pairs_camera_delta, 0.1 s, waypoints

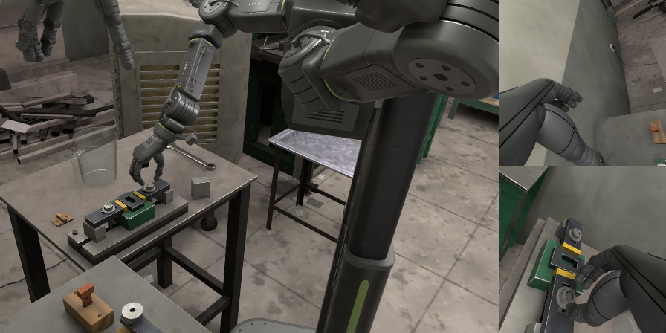R -261 32 1152, -8 85 52, -86 21 -47, 26, tips 13 20 104, 20 58 105, 5 59 105, -8 34 56, -18 33 50. L -183 -124 493, -8 85 52, 98 15 -10, 81, tips 13 10 103, 18 -89 104, 3 -90 105, -11 -90 102, -24 -88 86. Base. Camera 1548, 8 -85 -52

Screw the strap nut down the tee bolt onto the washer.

R: position x=-1 y=+10 z=+6 rotation rx=+0.1 ry=-5.4 rz=-3.3 grip=+1 thumb thumb_x=+0 thumb_y=+0 thumb_z=+0 index index_x=+0 index_y=+0 index_z=+0 middle middle_x=+0 middle_y=+0 middle_z=+0 ring ring_x=+0 ring_y=+0 ring_z=-1 little little_x=+0 little_y=+0 little_z=+0 | L: position x=+0 y=+0 z=+0 rotation rx=-0.1 ry=+0.0 rz=+0.1 | base forward=+0 left=+0 turn_left=+0.0
